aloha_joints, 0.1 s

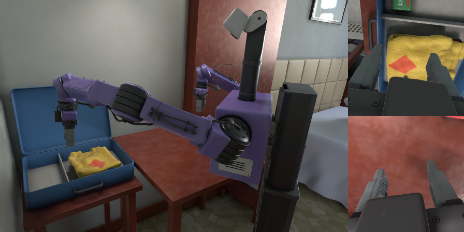R joints 147 99 59 135 -15 -150 103, 321 -361 222, 1 0 -100, 0 -100 0, 60. L joints 117 25 53 53 -28 -103 103, 656 275 213, 5 5 -100, 79 -61 0, 67. Torso joints 620. Base. Camera -8 846 587, 36 -88 -32, -92 -39 4
[2.041, 0.440, 0.929, 0.922, -0.485, -1.798, 1.806, 0.71, 2.571, 1.735, 1.033, 2.352, -0.257, -2.626, 1.797, 0.64, 0.620, 0.000, 0.000, 0.000]

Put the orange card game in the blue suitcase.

[2.092, 0.472, 0.977, 1.074, -0.497, -1.819, 1.814, 0.95, 2.570, 1.737, 1.035, 2.353, -0.255, -2.629, 1.798, 0.64, 0.620, 0.000, 0.000, 0.000]
